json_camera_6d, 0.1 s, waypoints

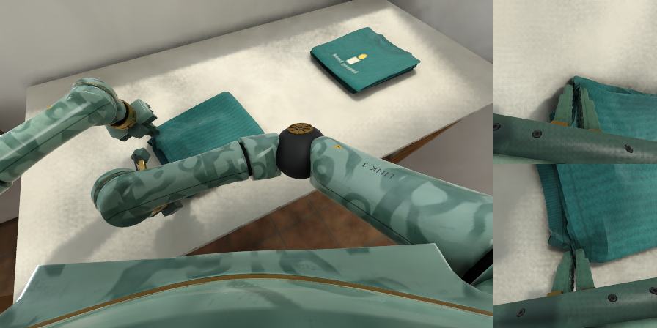R -168 76 509, 9 12 99, 81 -59 0, 5. L -290 -102 601, 9 11 99, 82 -58 -1, 9. Base. Camera 1309, 0 -47 -89
{"right": {"position": [-0.168, 0.076, 0.509], "rotation": [-0.580, -0.801, 0.152, 0.810, -0.587, -0.004], "gripper": 0.005}, "left": {"position": [-0.290, -0.102, 0.601], "rotation": [-0.572, -0.808, 0.141, 0.815, -0.579, -0.013], "gripper": 0.009}, "base": [0.000, 0.000, 0.000]}

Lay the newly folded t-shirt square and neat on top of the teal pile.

{"right": {"position": [-0.167, 0.075, 0.508], "rotation": [-0.577, -0.803, 0.148, 0.812, -0.584, -0.002], "gripper": 0.003}, "left": {"position": [-0.290, -0.103, 0.601], "rotation": [-0.569, -0.810, 0.141, 0.818, -0.575, -0.004], "gripper": 0.008}, "base": [0.000, 0.000, 0.000]}
